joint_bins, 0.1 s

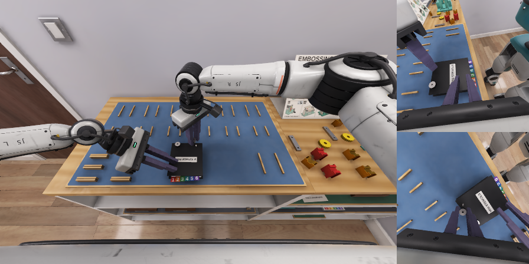R joints 93 7 -100 81 -86 82 -152, 464 19 926, 0 0 -100, -71 70 0, 21. L joints 85 64 -107 122 -69 38 -51, 358 89 919, -1 -71 -71, -100 1 0, 20. Torso joints 389. Base. Head 0 50. Camera 147 0 1353, 64 0 -77, 0 -100 0

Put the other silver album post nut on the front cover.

128 130 128 131 128 128 129 21 128 128 128 128 128 128 128 40 128 128 128 128 128 128
